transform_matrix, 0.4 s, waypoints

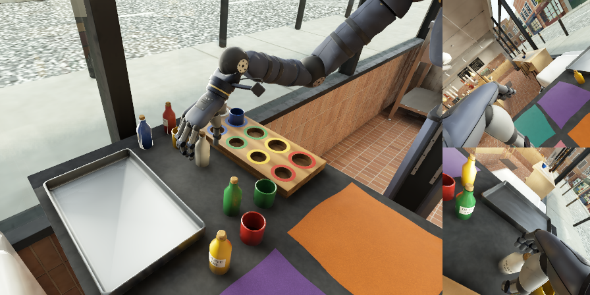R 600 -394 55, 0 0 -100, 100 2 0, 71, tips 15 4 125, 21 90 126, 4 90 125, -13 91 122, -28 92 108. L 509 190 322, 41 -9 -91, -89 19 -42, 96, tips 15 12 123, 21 -106 124, 4 -106 125, -13 -107 122, -28 -104 102. Base. Camera 948 45 479, -55 -58 -60, -75 66 4
right matrix: -0.016 1.000 -0.001 0.600 1.000 0.016 0.002 -0.394 0.002 -0.001 -1.000 0.055; gripper: 0.071; thumb: 0.015 0.004 0.125; index: 0.021 0.090 0.126; middle: 0.004 0.090 0.125; ring: -0.013 0.091 0.122; little: -0.028 0.092 0.108
left matrix: -0.212 -0.886 0.412 0.509 -0.977 0.192 -0.090 0.190 0.001 -0.421 -0.907 0.322; gripper: 0.096; thumb: 0.015 0.012 0.123; index: 0.021 -0.106 0.124; middle: 0.004 -0.106 0.125; ring: -0.013 -0.107 0.122; little: -0.028 -0.104 0.102
base: 0.000 0.000 0.000

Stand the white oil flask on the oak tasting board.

right matrix: -0.015 1.000 -0.001 0.600 1.000 0.015 0.001 -0.395 0.001 -0.001 -1.000 0.055; gripper: 0.046; thumb: 0.015 0.017 0.125; index: 0.021 0.077 0.126; middle: 0.004 0.076 0.125; ring: -0.013 0.076 0.122; little: -0.028 0.079 0.109
left matrix: -0.212 -0.886 0.412 0.509 -0.977 0.192 -0.090 0.190 0.000 -0.421 -0.907 0.322
